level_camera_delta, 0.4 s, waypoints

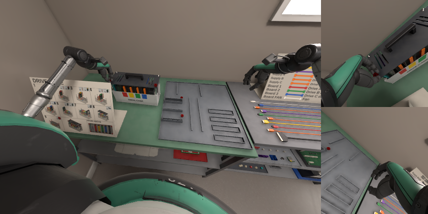R 433 335 418, 1 100 -1, 2 0 100, 28, tips 15 25 124, 24 68 125, 7 68 126, -10 40 66, -21 39 60. L -311 388 540, -2 100 -1, -20 -1 -98, 8, tips 19 -35 125, 24 -57 126, 6 -60 126, -10 -40 61, -21 -40 55. Base. Head 17 49. Camera 571, -1 77 64, 100 1 0

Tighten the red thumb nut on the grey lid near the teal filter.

R500500500t500500500i500499500m500500500r500500500l500500500 L498500500499603499492t492486495i499504498m500508496r500500497l500499497 B500500500 E500499
